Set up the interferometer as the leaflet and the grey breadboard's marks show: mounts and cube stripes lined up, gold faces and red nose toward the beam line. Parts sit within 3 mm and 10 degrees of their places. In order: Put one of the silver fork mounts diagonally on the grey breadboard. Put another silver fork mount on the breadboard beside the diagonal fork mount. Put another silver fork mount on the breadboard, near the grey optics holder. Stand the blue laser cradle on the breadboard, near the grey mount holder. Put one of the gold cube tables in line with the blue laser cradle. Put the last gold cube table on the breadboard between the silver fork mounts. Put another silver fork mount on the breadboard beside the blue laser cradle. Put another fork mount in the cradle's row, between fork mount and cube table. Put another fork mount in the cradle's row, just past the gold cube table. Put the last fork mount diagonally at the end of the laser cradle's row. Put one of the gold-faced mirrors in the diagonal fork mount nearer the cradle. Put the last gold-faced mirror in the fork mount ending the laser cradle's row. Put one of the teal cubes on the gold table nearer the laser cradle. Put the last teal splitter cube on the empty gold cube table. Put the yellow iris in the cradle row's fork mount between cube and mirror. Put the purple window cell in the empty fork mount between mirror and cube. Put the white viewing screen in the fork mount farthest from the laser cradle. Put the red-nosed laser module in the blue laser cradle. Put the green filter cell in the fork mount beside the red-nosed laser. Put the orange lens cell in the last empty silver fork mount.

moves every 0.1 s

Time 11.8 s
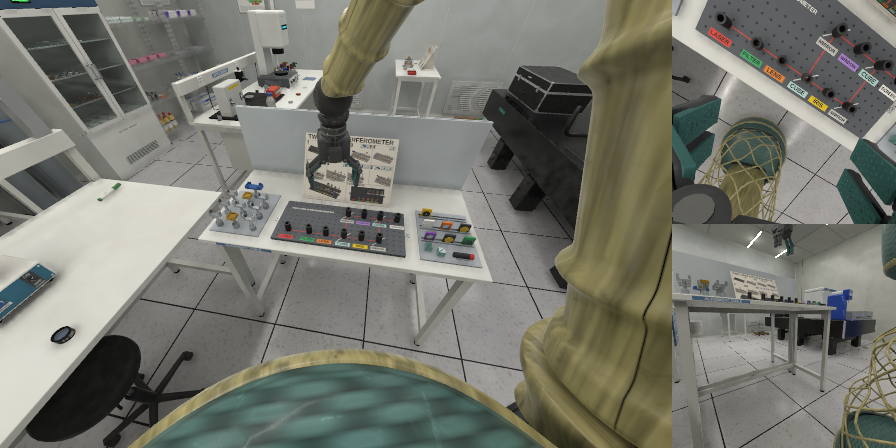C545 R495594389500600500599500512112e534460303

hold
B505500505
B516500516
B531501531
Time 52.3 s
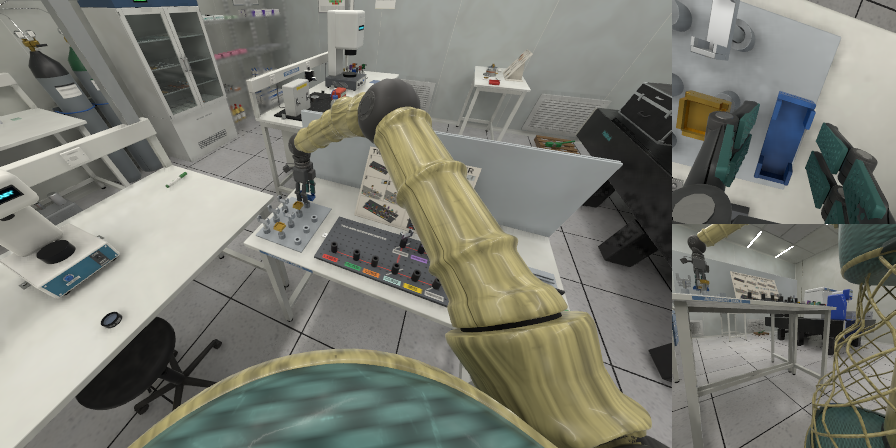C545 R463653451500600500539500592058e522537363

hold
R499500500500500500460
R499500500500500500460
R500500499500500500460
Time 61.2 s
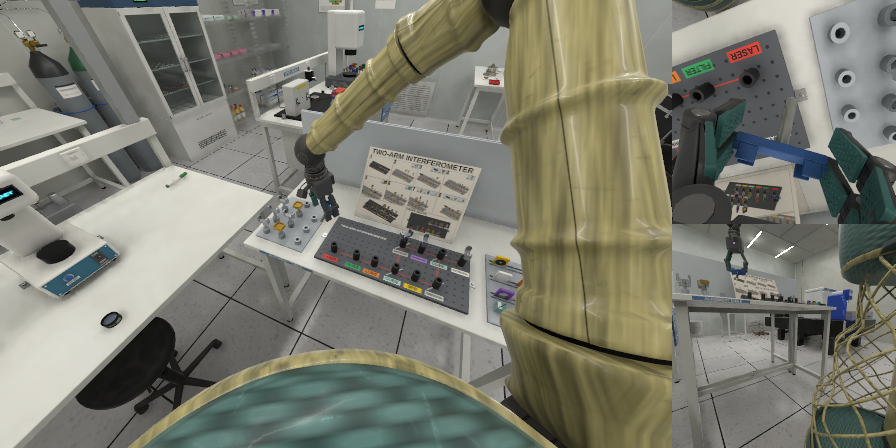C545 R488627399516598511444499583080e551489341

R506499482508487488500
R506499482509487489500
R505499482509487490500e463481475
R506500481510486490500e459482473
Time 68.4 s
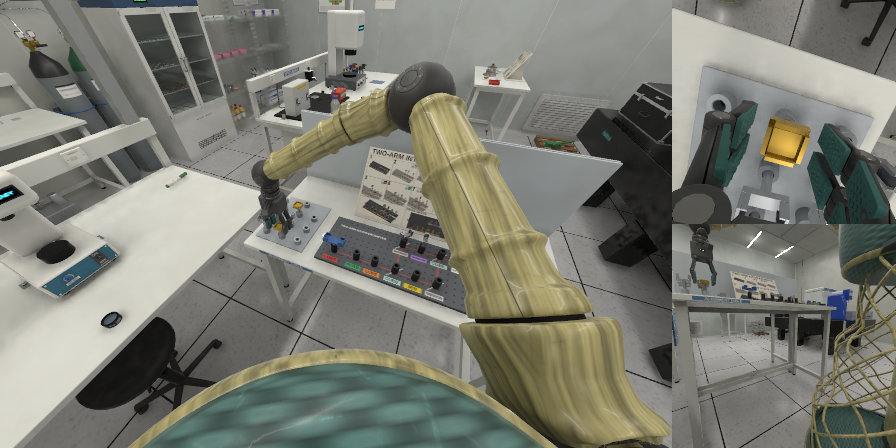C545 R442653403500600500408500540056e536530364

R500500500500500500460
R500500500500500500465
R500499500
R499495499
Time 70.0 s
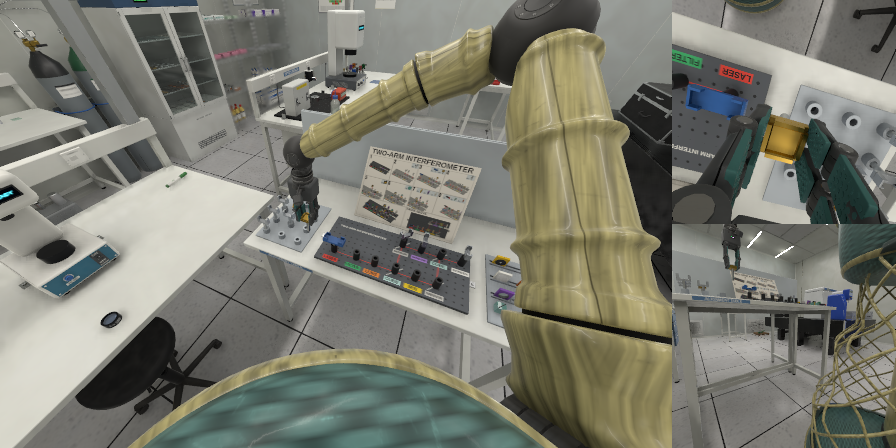C545 R475628390500600501408499540036e568507353

R550497481e544489485
R550498480e544491483
R551498480
R550498480
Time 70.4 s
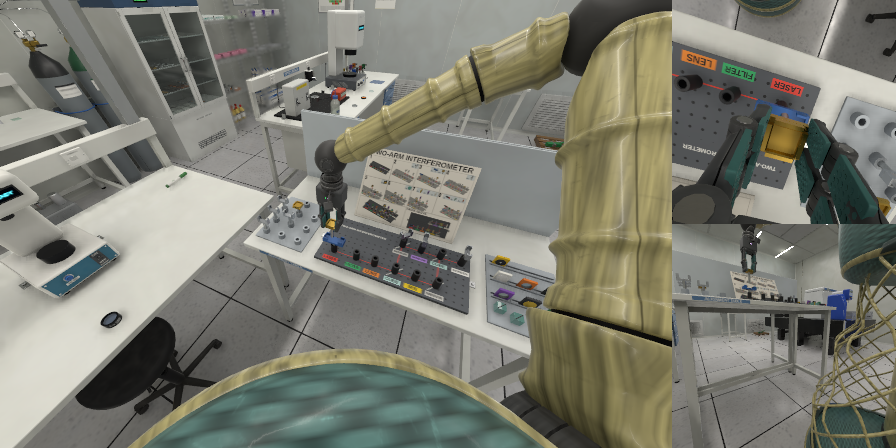C545 R497627382499600501408499540036e588503346

R550498480
R549498480e546498477
R550498481e548501475
R551498481e547502473
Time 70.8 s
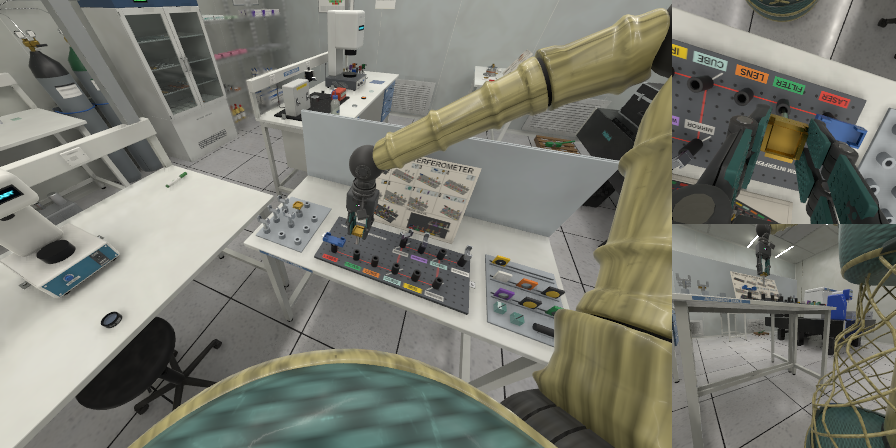C545 R518627374499600501408499540036e608502335

R550498481e546503470
R549498480e546505467
R548499481e545507466
R544502483e541509469
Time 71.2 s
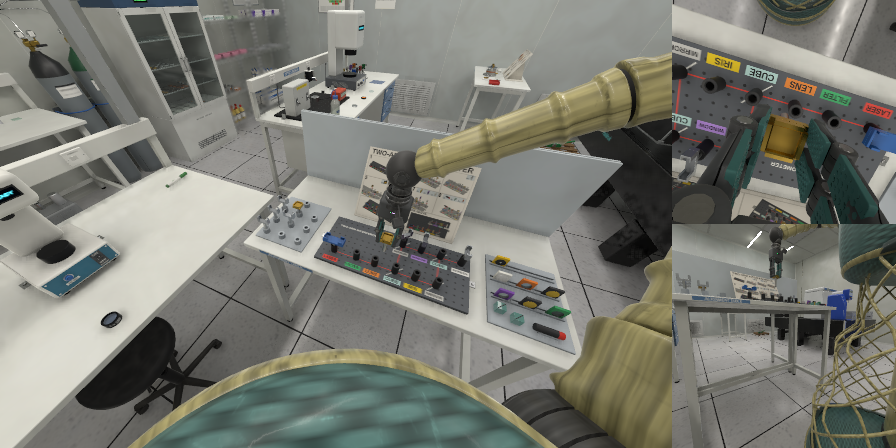C545 R539626365499600501408499540036e629504321

R538507485e533511475
R525516490e519511488
R514522495e507511501
R506523498
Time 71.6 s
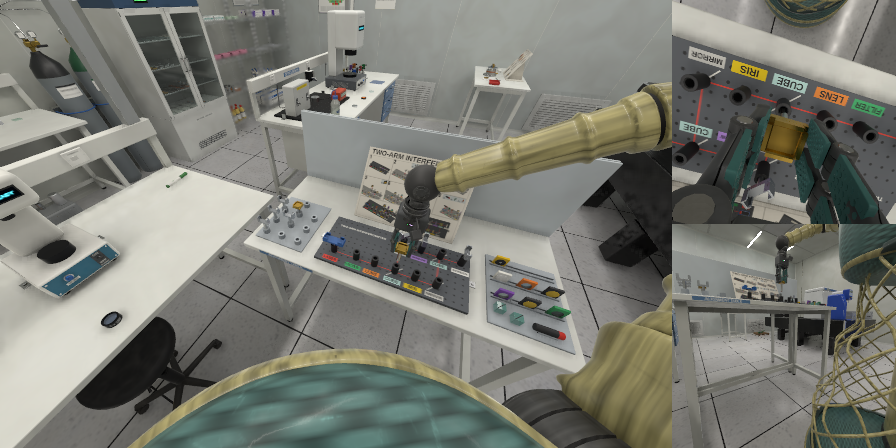C545 R549634362500600500408500540036e639509315

R501517500
R500511499
R500505499
hold
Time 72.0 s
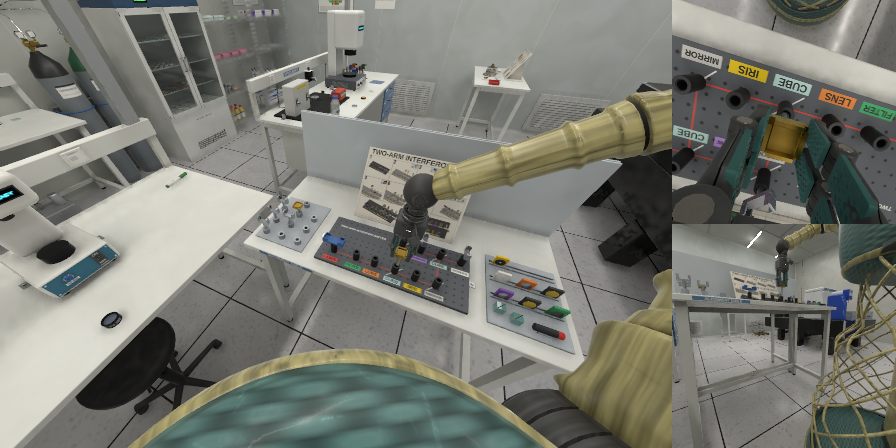C545 R550638361500600500408500540036e637511318

R499500500
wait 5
R499499500
hold
hold
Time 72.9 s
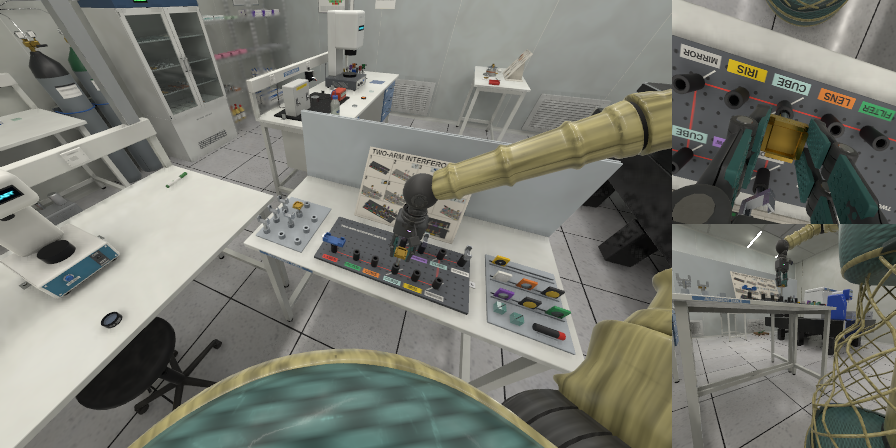C545 R549638362500600500408500540036e637511318

hold
R499503499
R499507500
R499512500
R499517500e497508510
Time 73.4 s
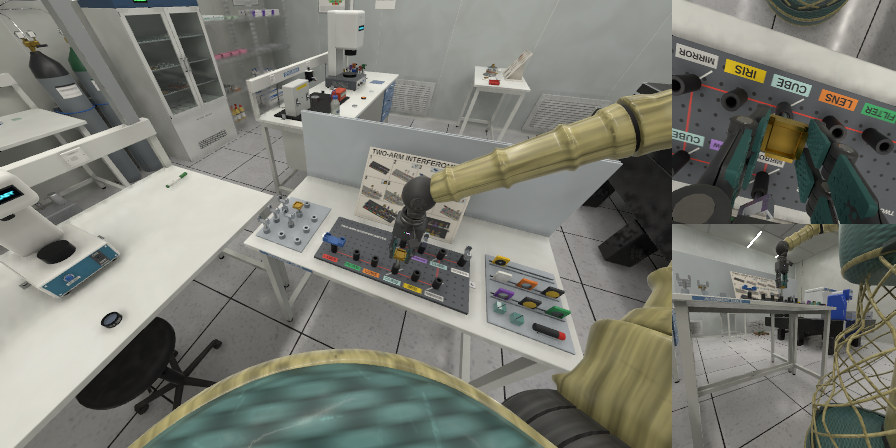C545 R549642362500600500408500540036e636512320

R500519500e497510510
R500519500e496509510
R499514499e497506508
R499509499
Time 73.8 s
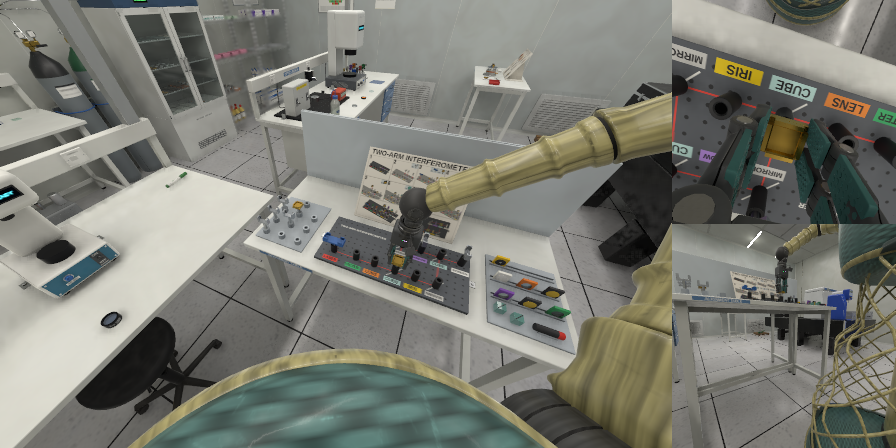C545 R549649362500600500408500540036e634515324

R500503500
hold
hold
R500501500500500500516
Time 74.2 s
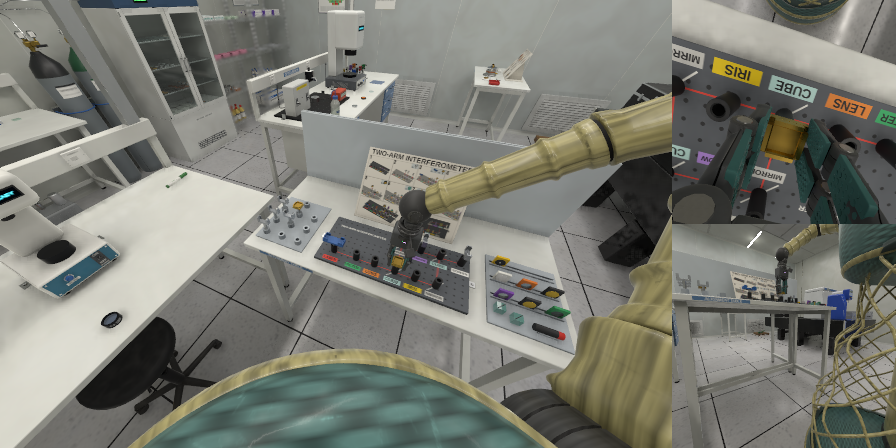C545 R549650362500600500408500540036e634516325

hold
hold
hold
R499496499
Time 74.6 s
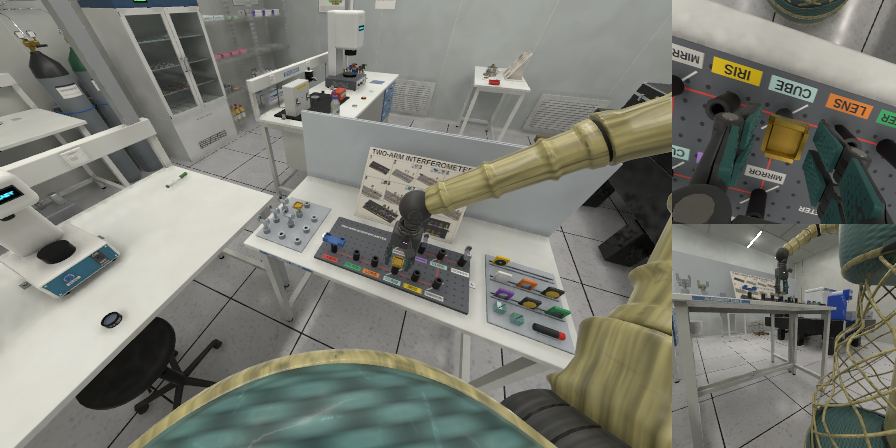C545 R549651362500600500408500540052e634516325

R499491499
R498482501500500500510
R496472503e504489487
R489470508e497488493
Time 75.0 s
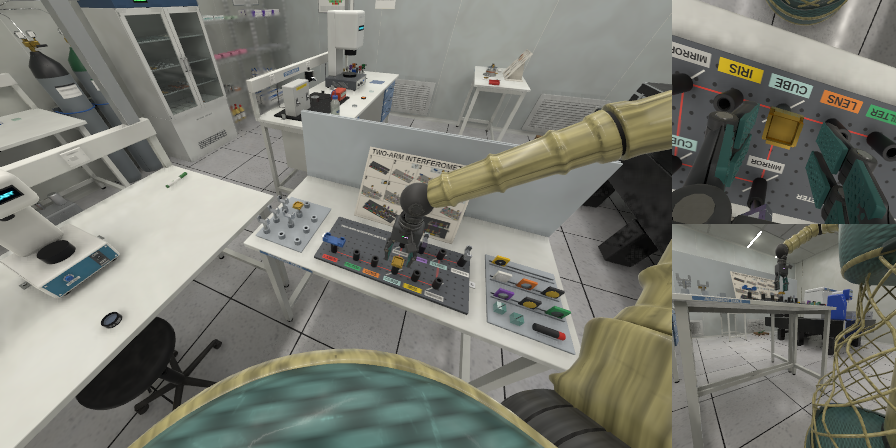C545 R548643362500600500408500540062e635512321

R480477515e485489507
R469487524e471491521
R461494531e462495530
R457498534e458498533
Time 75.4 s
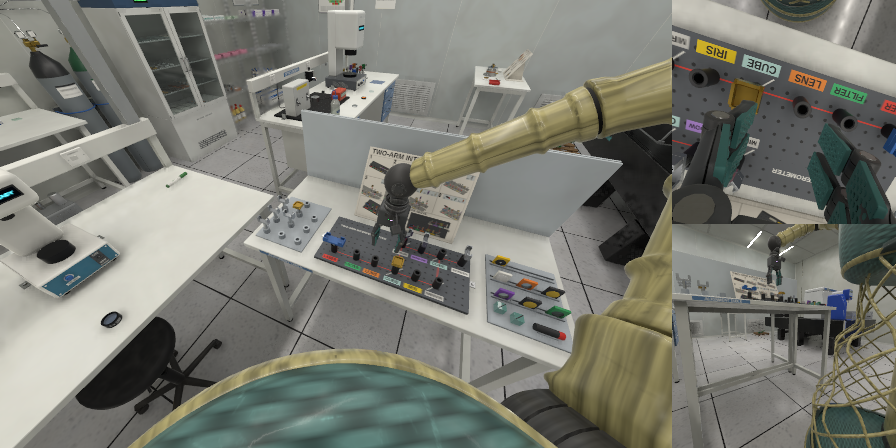C545 R536636372500600500408500540062e624508329

R457498534e458501532
R457498534e458504530
R456498535e460505527
R456498535e460507526
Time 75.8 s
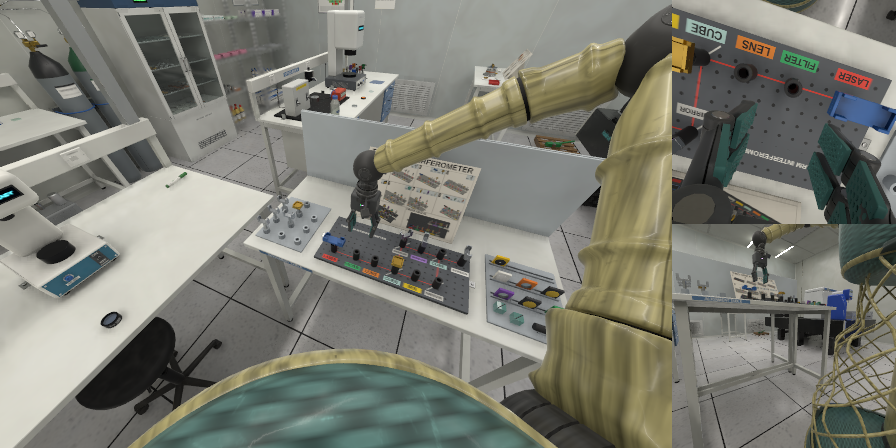C545 R517636387501600499408501540062e605509342

R456498535e461508524
R457498534e460509522
R457499534e460511521
R457498535e460513520
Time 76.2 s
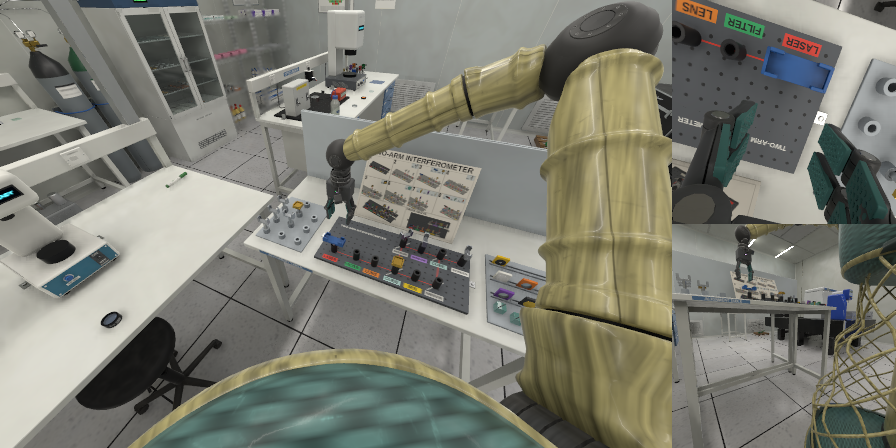C545 R501635400501600499408501540062e588513352

R457498535e460514518
R456498535e459515517
R456498535e458517516
R457498535
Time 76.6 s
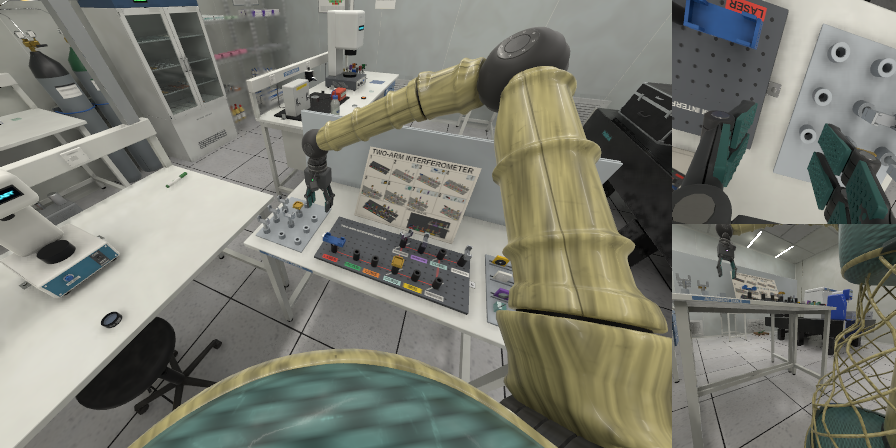C545 R480634416500600499408501540062e570520360

R457499534
R458500534
R461502532501499500500
R470509525
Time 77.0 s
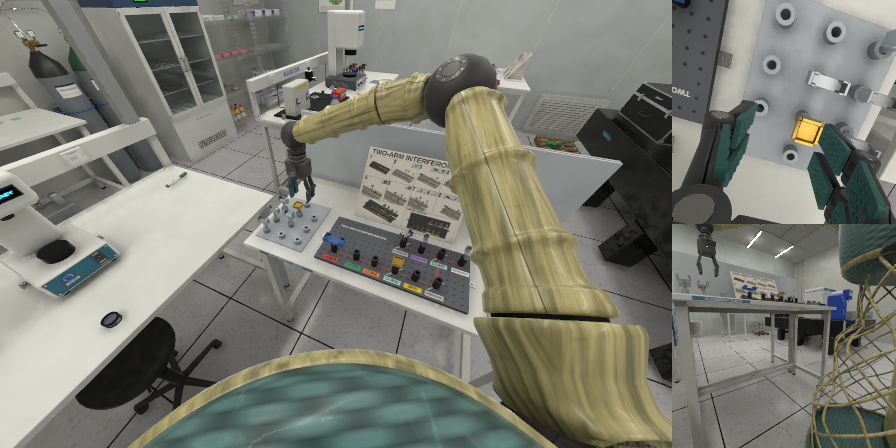C545 R461634431500600499408501539062e550529365

R480520517e478524507
R490523510
R498519504
R501511501
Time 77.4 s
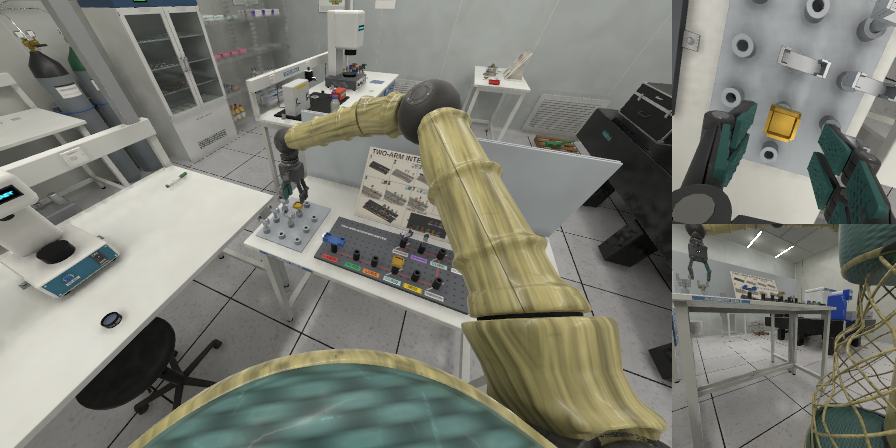C545 R455643435500600499408501539062e543538367

R501505499
hold
hold
hold
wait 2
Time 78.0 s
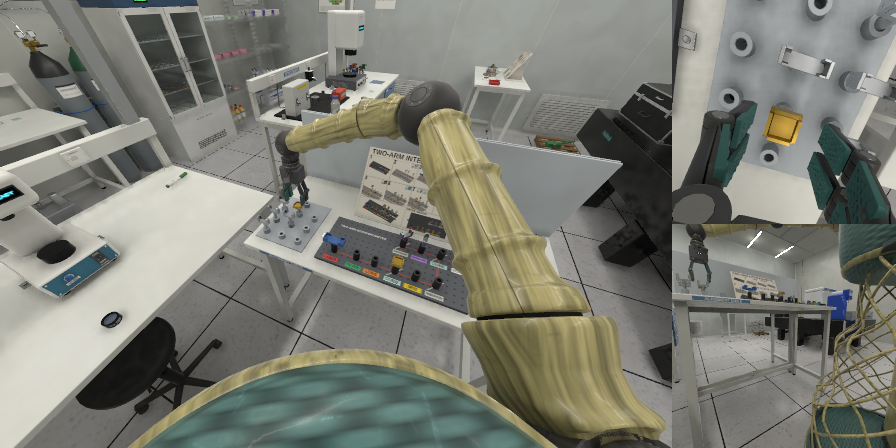C545 R456644435500600500408500539062e543538367

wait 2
R501502500
R501505499
R501510499500501500500
R500514500
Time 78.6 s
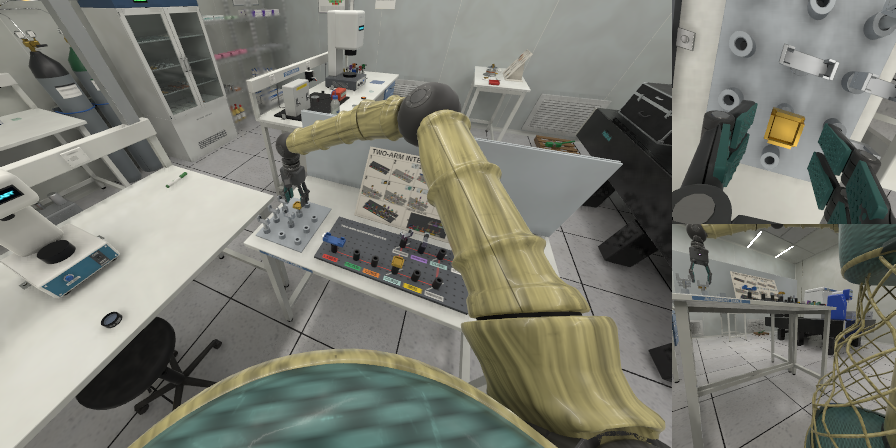C545 R456646435500600500408500539062e543539368

R500515500
R500514500
R500511499
R500507499
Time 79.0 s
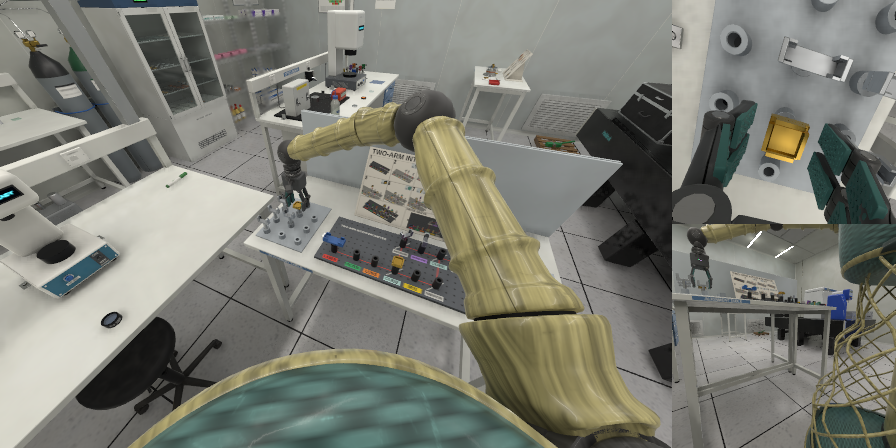C545 R456652435500600500408500540062e542542368

hold
hold
R499500500500500500460
R499500500500500500460
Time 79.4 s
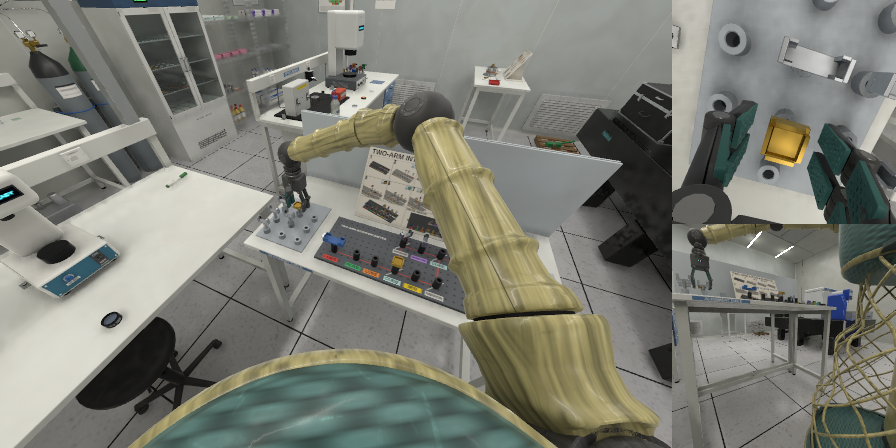C545 R456653435500600500408500540056e541543368

R500500500500500500460
R500500500500500500464
R500499499
R500494499
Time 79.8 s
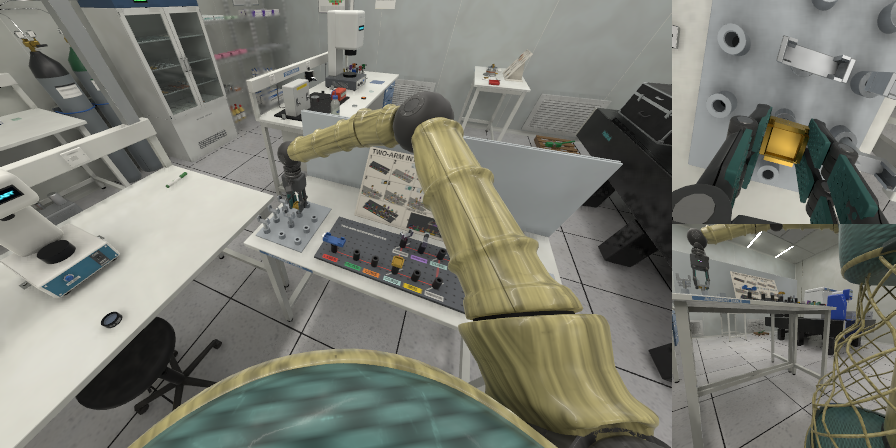C545 R456653435500600500408500540035e541543368

R500487500e504495499
R500475500e507489497
R501465499500501500500
R504457498500505500500
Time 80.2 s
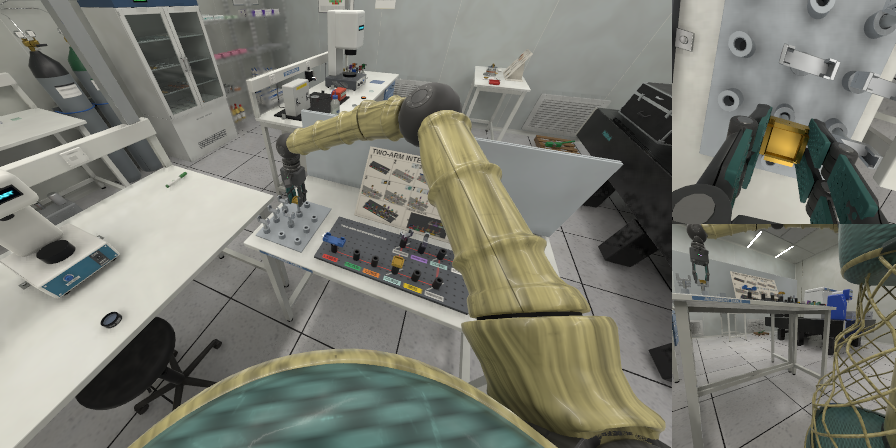C545 R456643435500600500408500540035e544537367

R509457496500509500500
R520465492500512500500
R532477487499513500500e532475491
R541489482499514500500e540478490
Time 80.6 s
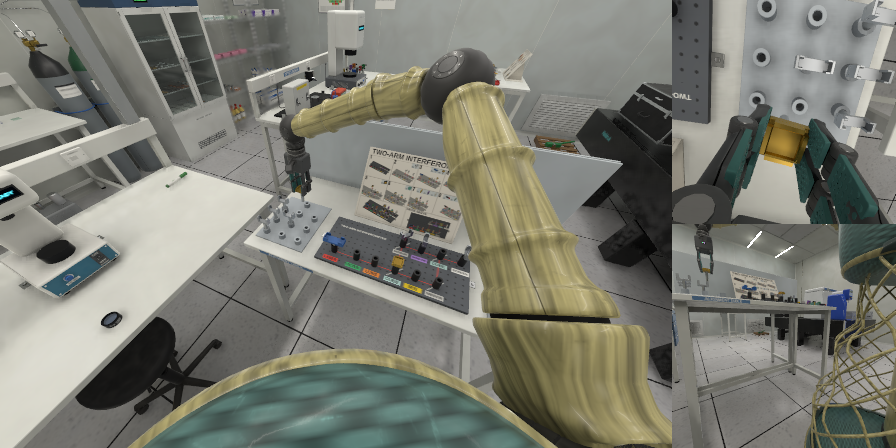C545 R463630433500600501415500552035e553525363

R547496480499515500500e542478488
R550498479499515500500e542478486
R550498478499515500500e542479485
R549499478500516500500e540481484
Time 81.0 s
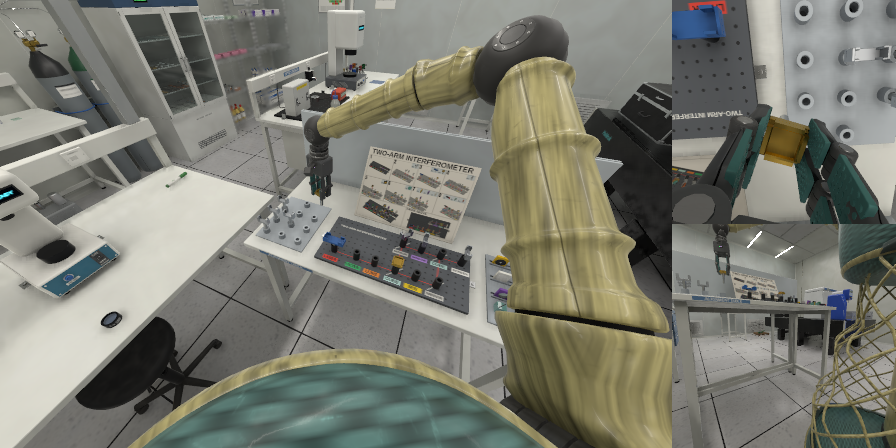C545 R485628423499600500430500572035e571515357

R550499479500516499500e539482482
R549498479499515499500
R550498479499516500500
R550498478499516500500
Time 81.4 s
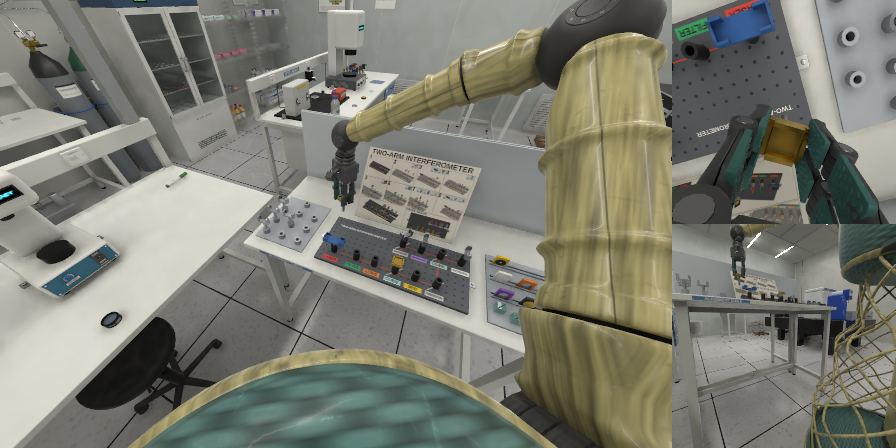C545 R507627414499600500449499586035e588507349

R549499478499515499500e536487478
R549499479499515499500e536489477
R549499480500516499500e535489475
R550498479500516500500
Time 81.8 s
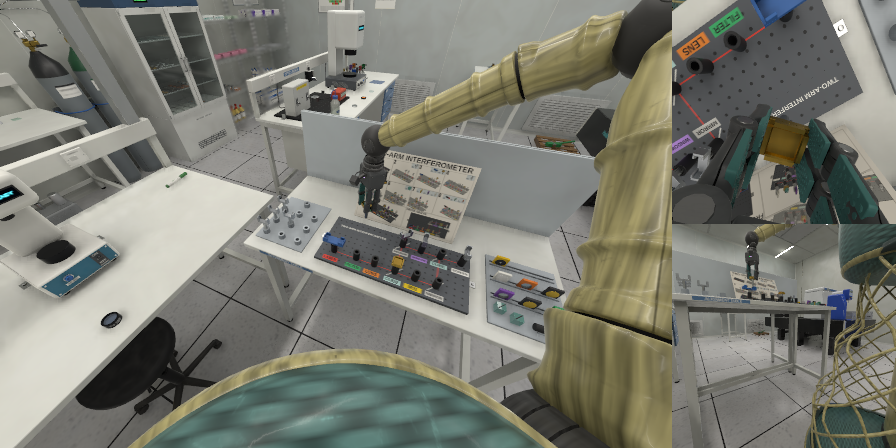C545 R528627405500600500471499596035e604502338

R550498478499515500500
R550498479499515499500
R549499479499516499500e532493470
R549499479500516499500e533496469
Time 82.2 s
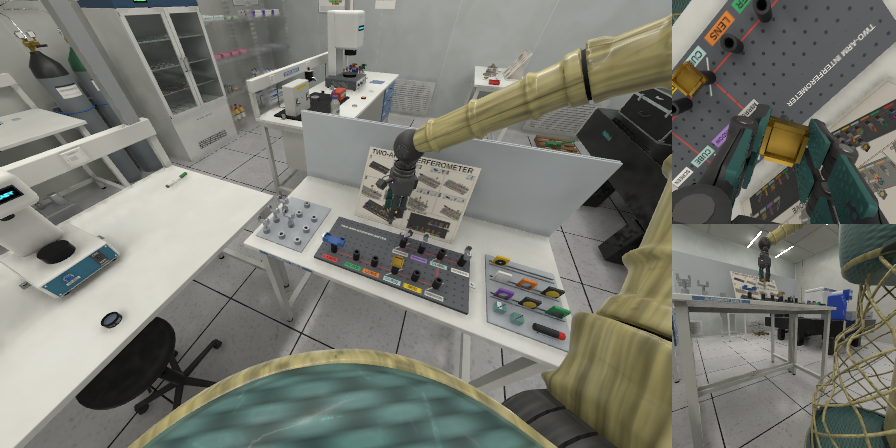C545 R547627397499600500490500600035e618499325

R550498479500516499500e532497468
R550498479499515499500
R549498479499515499500
R549498479500516499500e529499464
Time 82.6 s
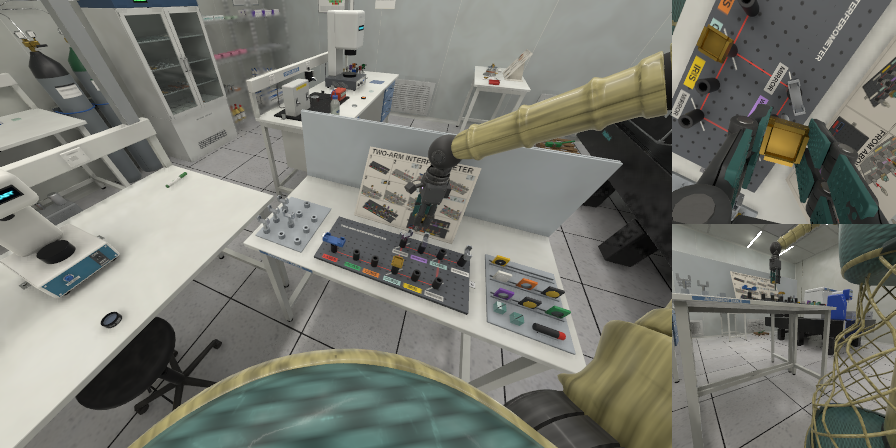C545 R571626387499600500517500599035e633497310

R548499479500515499500
R545503481499514499500
R538507484499512499500
R526515490499507499500e512507489
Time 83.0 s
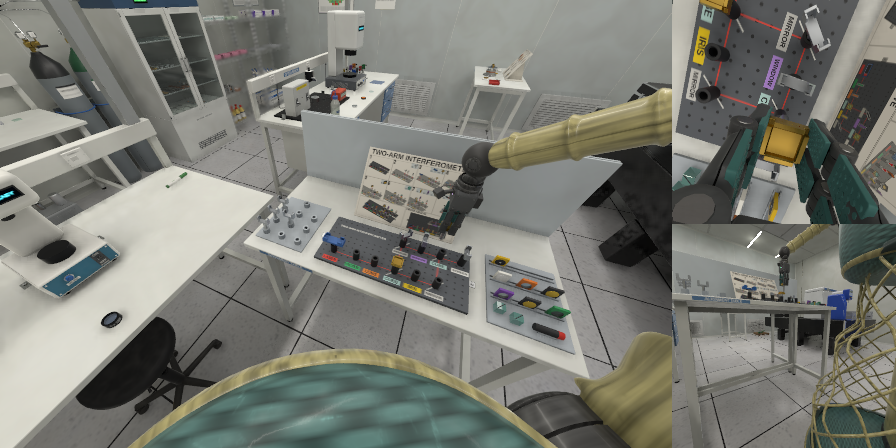C545 R588627380499600500535500594035e643498297

R515522495500504499500e506510502
R507522498
R502518499
R499511500
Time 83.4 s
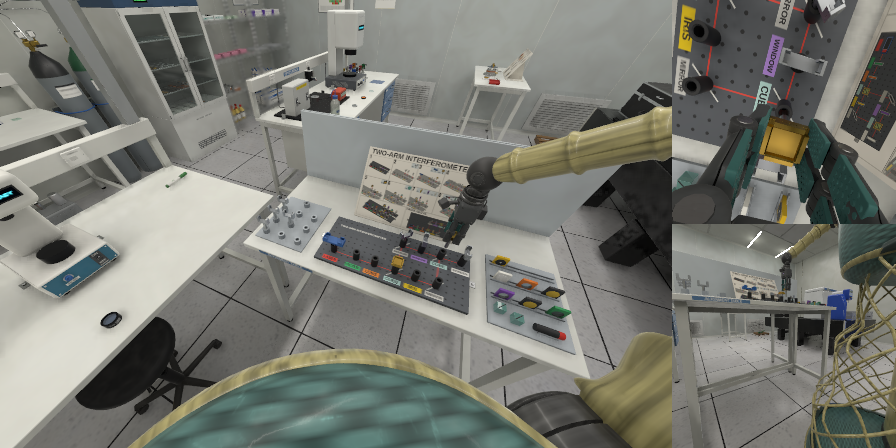C545 R595637377500600500540500592035e644502299

R499504500
hold
hold
R499499500
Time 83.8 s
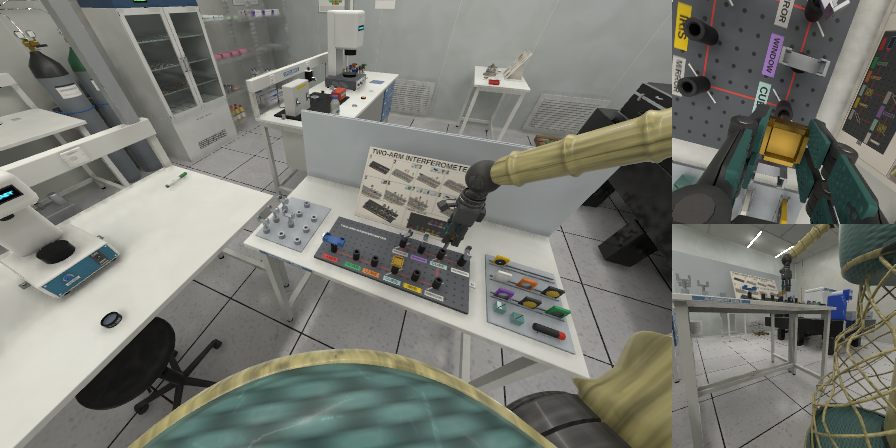C545 R595638377500600500540500592035e644502300

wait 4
R499499499
hold
R499499500
R499499500
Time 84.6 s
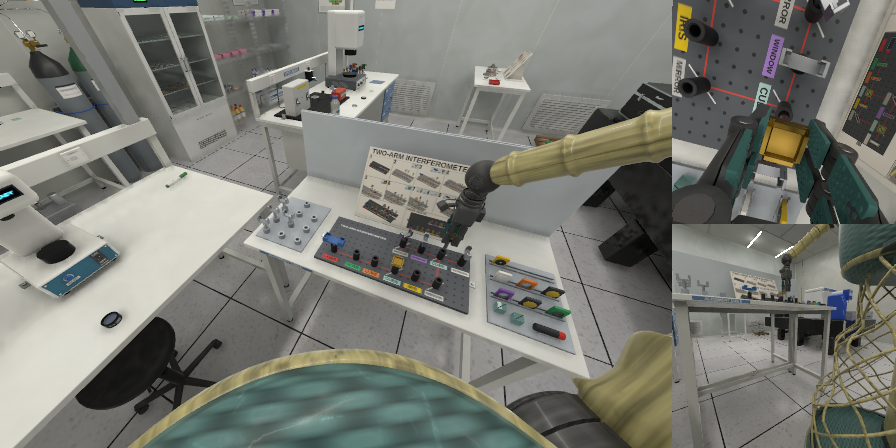C545 R594638377500600500540500592035e644502300

hold
R499501500
R500505500
R500510500
R500516500e500508509
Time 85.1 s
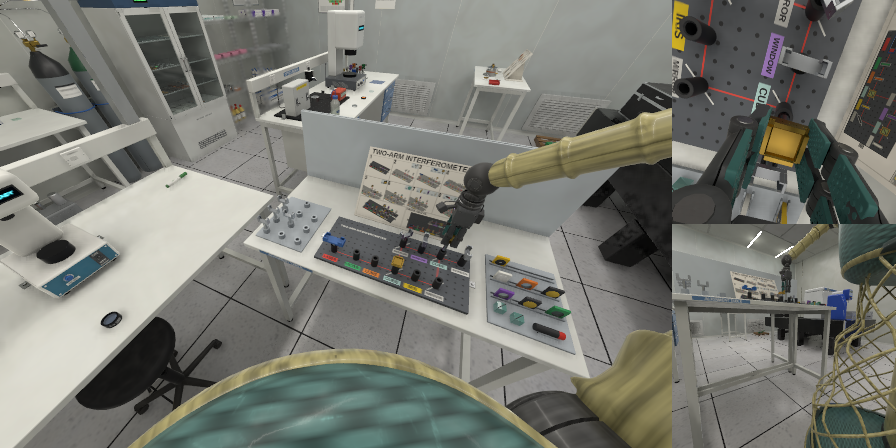C545 R594641377500600500540500592035e644503302

R500520500e500510512
R500522500e498509513
R500519499e498507511
R500512500e498505508
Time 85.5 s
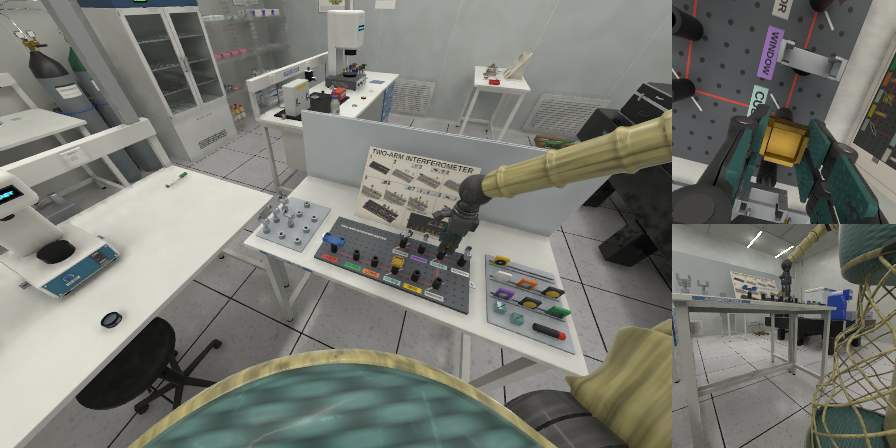C545 R594649377500600500540500592035e643507307

R500506500e498503505
R500502500e499501502
Re499500501
hold
hold
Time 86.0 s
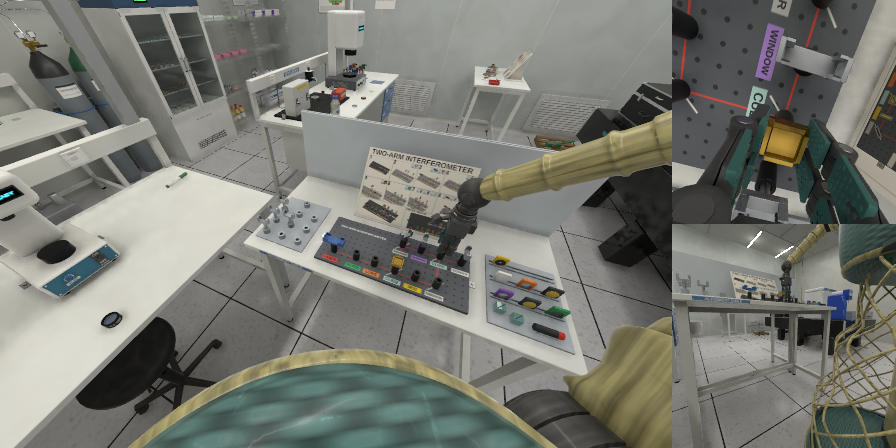C545 R594652377500600500540500592035e643508308

R500500500500500499517
hold
hold
hold
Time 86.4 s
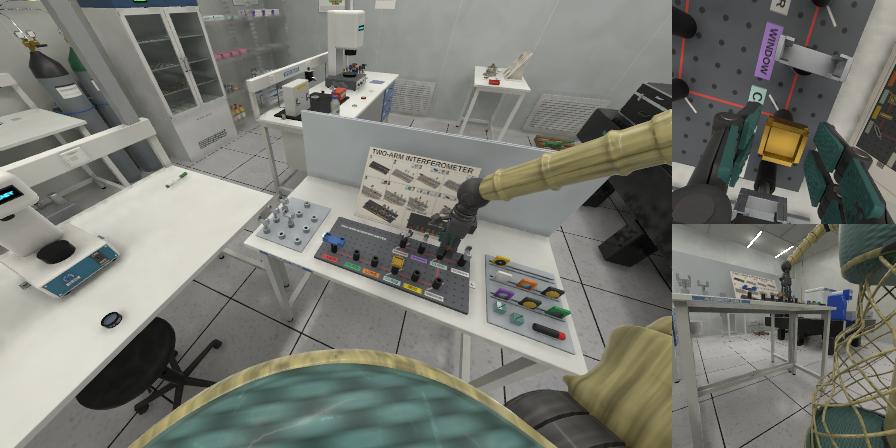C545 R595652377500600500540500592052e642507309

R499496499
R499491499
R498482500500500500494
R497471500e504491483
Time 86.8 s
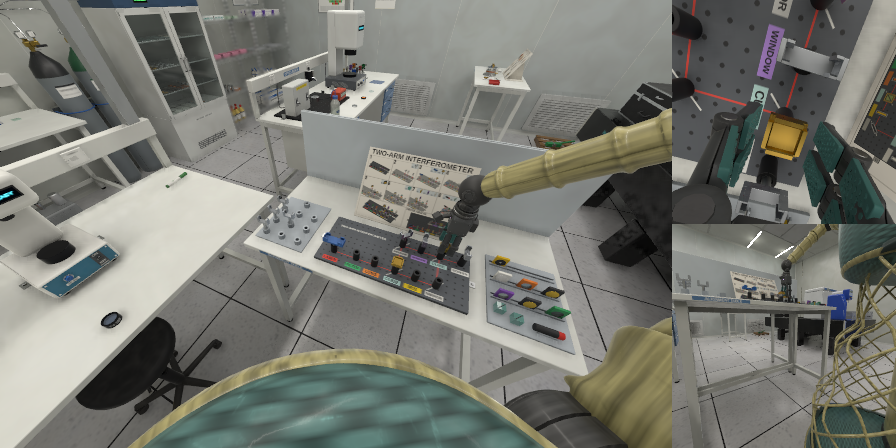C545 R594649377501600500540500592052e642505306

R490468502
R479474505
R466484510
R455492514e474492526
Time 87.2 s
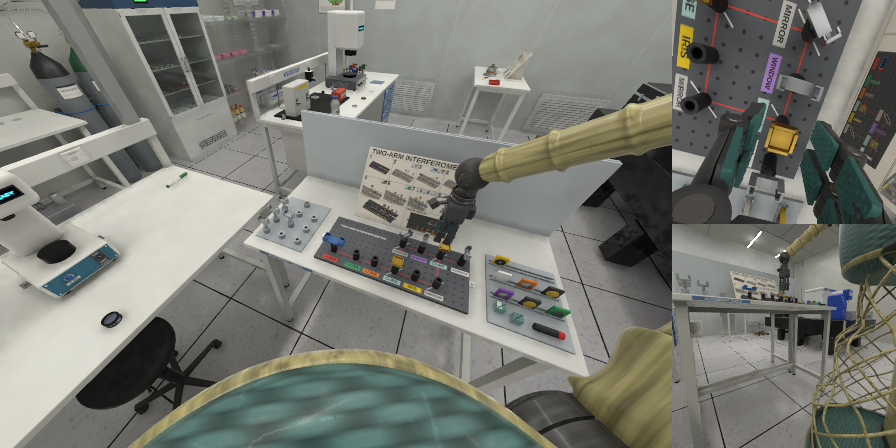C545 R586637380501600500540500592046e638499306

R449497516
R448498515
R446498515e464495532
R446498515e465498529
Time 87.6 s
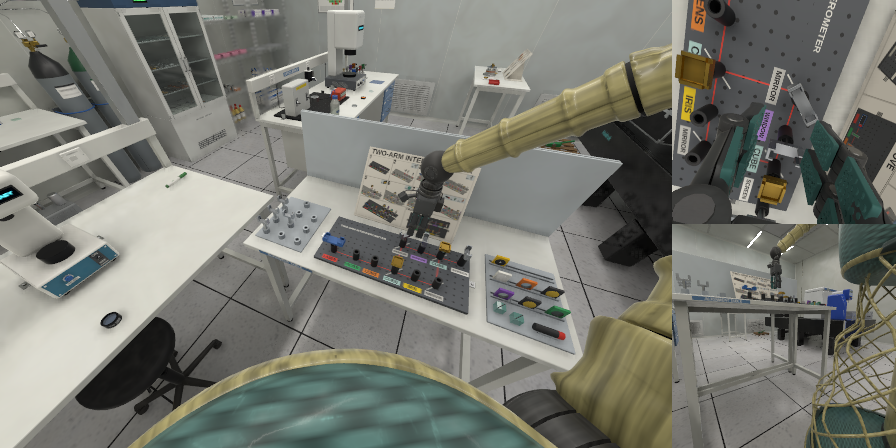C545 R564636386501600500540500592046e622497320

R447498515e463498528
R447498515500499501500e463499526
R447498516e462500525
R447498515e462501524
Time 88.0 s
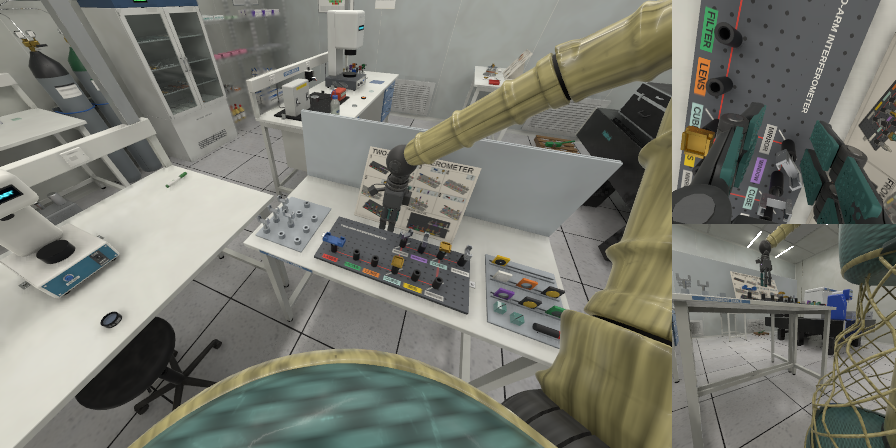C545 R541635393501600499539500592046e605496332

R447497516e462502522
R447498515e461503521
R447499515e461505520
R447498516e461505518
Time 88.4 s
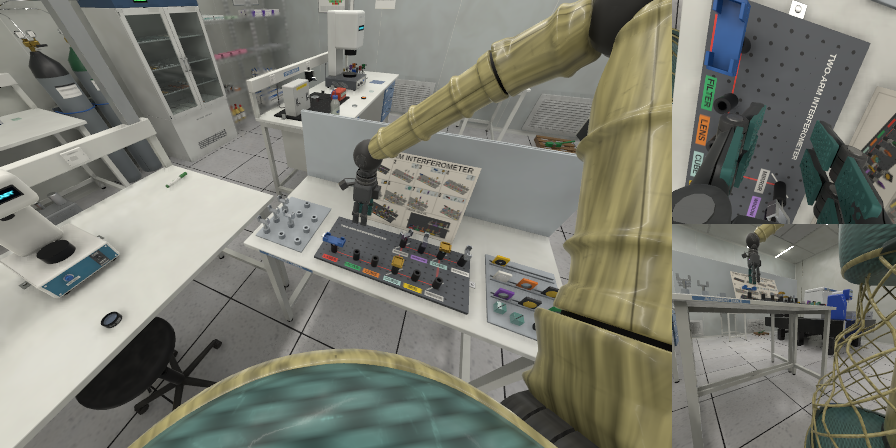C545 R518634399501600499539500592046e587497342

R447498516e461507517
R447498516e461508516
R448498515e461509515
R448498515e461511514
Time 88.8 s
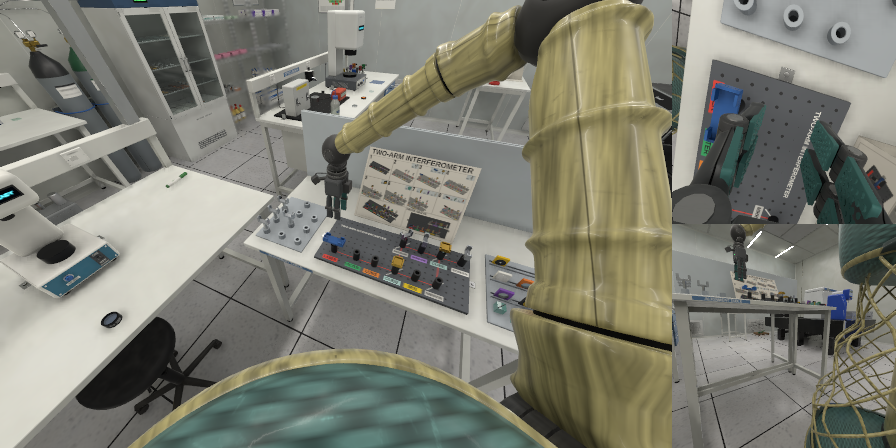C545 R495634406501600499539501592046e570501349

R447498515e461512512
R447499515e461513511
R448498515e460514510
R448498515e460515509
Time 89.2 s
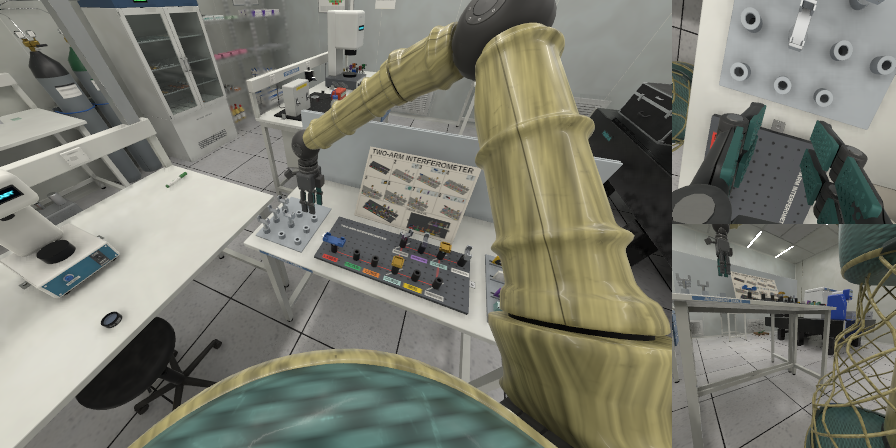C545 R472633412501600499539501592046e552507354

R449500514e461517508
R453502514e464518507
R463510511
R476520507
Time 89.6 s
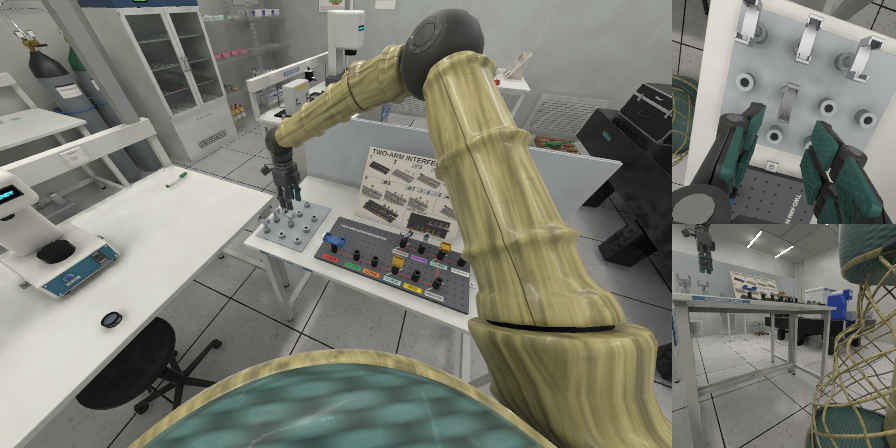C545 R452635418500600499539501592046e536515358

R489523503
R497519501
R500511501
hold
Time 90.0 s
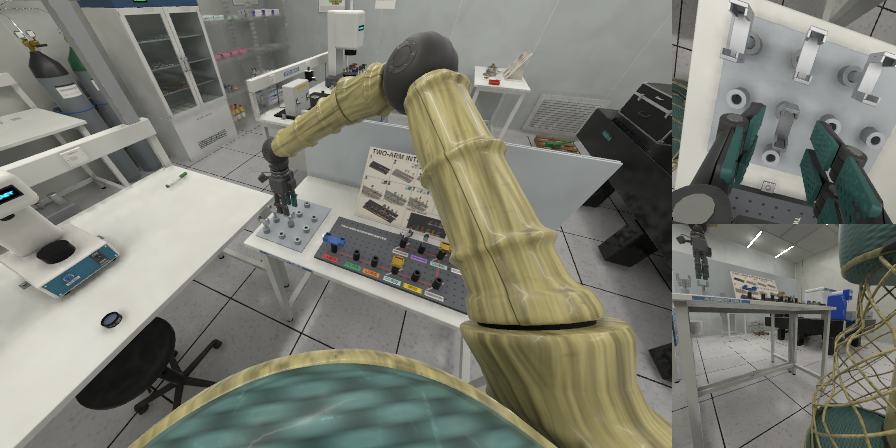C545 R449643419500600499539501592046e531521359

hold
hold
hold
hold
R501500500
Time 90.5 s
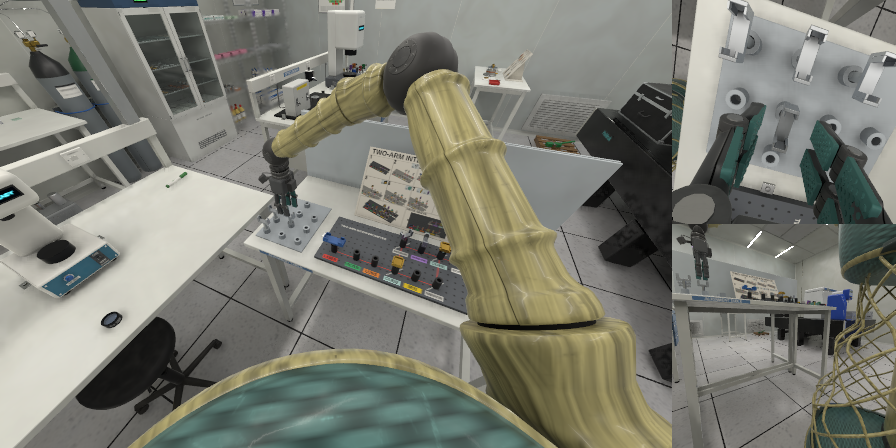C545 R449643419500600500539500592046e532521359

hold
hold
hold
R499502500
R499505500
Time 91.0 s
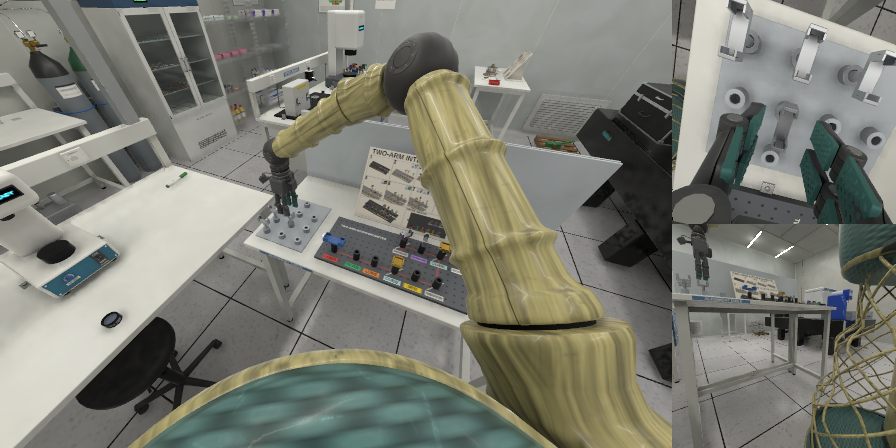C545 R449643419500600500539500592046e532521360

R500510500
R500514501
R500516501
R500515500e499510504
